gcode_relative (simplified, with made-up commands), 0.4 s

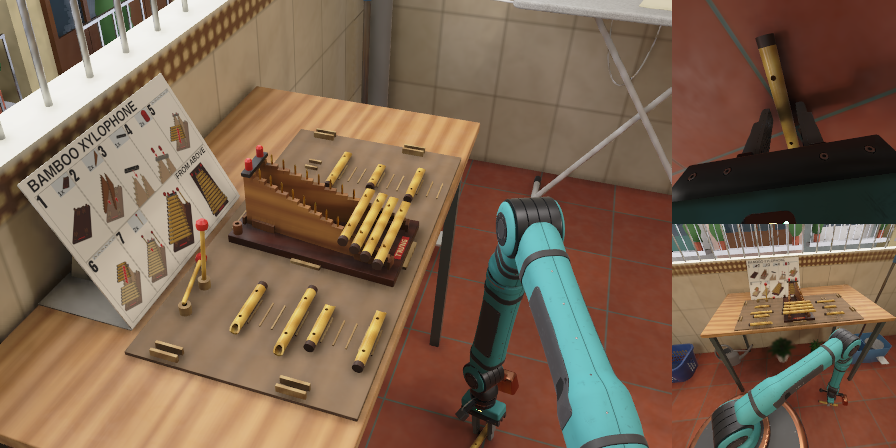R 182 -638 21, -13 7 -99, 86 -49 -14, 32. Camera 432 609 1646, 10 -79 -60, -99 -13 0

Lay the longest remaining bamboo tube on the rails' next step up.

G91 G1 X0.1 Y0.1 Z-1.2 A0.0 B0.0 C0.0 S0.0
